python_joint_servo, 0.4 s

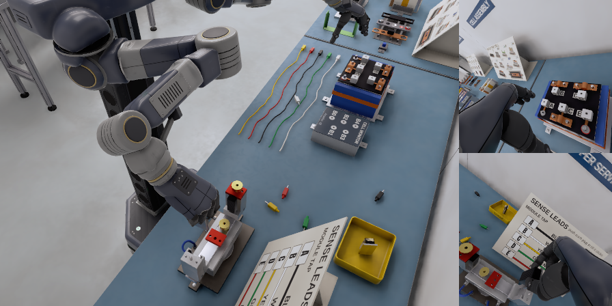R joints -25 100 82 104 -64 -98 -85, 481 -313 266, -1 7 -100, 98 18 0, 8, tips 15 30 124, 15 61 125, 7 45 63, -10 43 56, -22 42 51. L joints 85 69 -65 104 39 -94 55, 441 510 231, 8 1 -100, -59 -81 -6, 96, tips 15 12 123, 21 -106 124, 4 -106 125, -13 -107 122, -28 -104 102. Torso joints 639. Base. Camera 754 -587 902, -38 52 -76, 81 59 -1
right.servo_j([-0.442, 1.743, 1.429, 1.819, -1.120, -1.705, -1.476])
right.gripper.move(0.008)
right.move_thumb(0.015, 0.030, 0.124)
right.move_index(0.015, 0.061, 0.125)
right.move_middle(0.007, 0.045, 0.063)
right.move_ring(-0.010, 0.043, 0.056)
right.move_little(-0.022, 0.042, 0.051)
left.servo_j([1.480, 1.209, -1.131, 1.808, 0.688, -1.634, 0.960])
left.gripper.move(0.096)
left.move_thumb(0.015, 0.012, 0.123)
left.move_index(0.021, -0.106, 0.124)
left.move_middle(0.004, -0.106, 0.125)
left.move_ring(-0.013, -0.107, 0.122)
left.move_little(-0.028, -0.104, 0.102)
torso.move(0.639)
base.move(0.000, 0.000, 0.000)

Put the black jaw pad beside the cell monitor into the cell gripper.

right.servo_j([-0.356, 1.671, 1.542, 1.801, -1.022, -1.627, -1.509])
right.gripper.move(0.000)
right.move_thumb(0.017, 0.052, 0.117)
right.move_index(0.019, 0.040, 0.117)
right.move_middle(0.007, 0.044, 0.063)
right.move_ring(-0.010, 0.044, 0.056)
left.servo_j([1.481, 1.211, -1.129, 1.807, 0.690, -1.635, 0.958])
